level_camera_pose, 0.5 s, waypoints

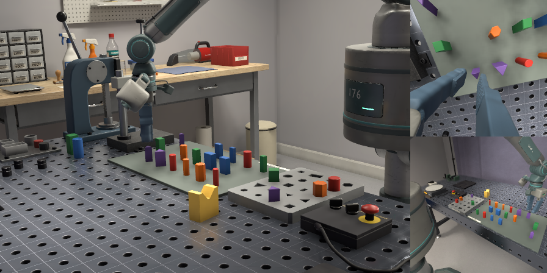R -176 344 1434, 0 100 0, 14 0 -99, 26. Base. Camera 425, -1 24 97, 100 4 0
R456586608500600500514500401026 B500500500

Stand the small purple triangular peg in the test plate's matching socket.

R456596609500600500513500401026
